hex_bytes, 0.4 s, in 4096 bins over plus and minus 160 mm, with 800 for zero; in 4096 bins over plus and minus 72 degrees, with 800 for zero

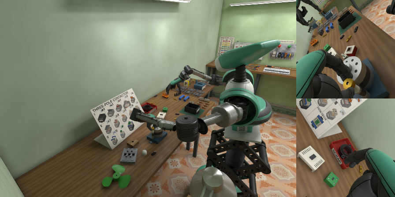R 198 570 1241, 0 100 1, -99 -1 12, 88, tips 15 -5 125, 24 98 125, 7 98 126, -10 40 66, -21 39 59. L 4 661 888, 11 98 16, -60 19 -78, 15, tips 15 -31 123, 24 -61 125, 10 -63 127, -10 -43 56, -22 -42 51. Base. Camera 1578, -2 44 90, 100 4 0

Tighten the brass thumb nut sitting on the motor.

80080080080080080014E80080080080080080080080080080080080080080080080A7FA8017FB7FC942FEA80680E808800800800800800800800800800800800800800800800
